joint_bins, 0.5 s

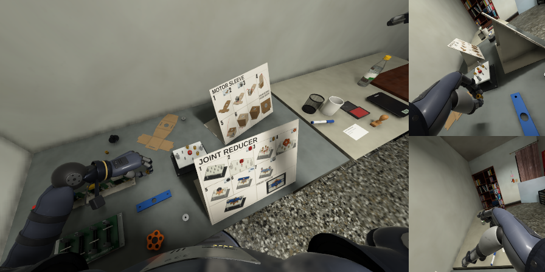R joints 47 86 -6 131 35 -94 119, 470 -467 585, 91 -5 -40, 8 -95 31, 96, tips 15 -12 123, 21 106 124, 4 106 125, -13 107 122, -28 104 102. L joints -15 37 6 131 68 -67 -32, 379 202 127, 15 -21 -97, -59 77 -26, 5, tips 15 -37 124, 24 -58 125, 6 -56 125, -10 -43 56, -22 -42 51. Torso joints 671. Base. Camera 125 -4 654, 62 -4 -79, -6 -100 0

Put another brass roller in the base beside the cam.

125 130 129 128 129 129 130 255 128 128 128 128 128 128 128 128 128 128 128 128 128 128 128 219 93 40 92 88 95 147 0 128 128 128 128 128 128 128 128 128 128 128 128 128 128 128 128 128 128 128
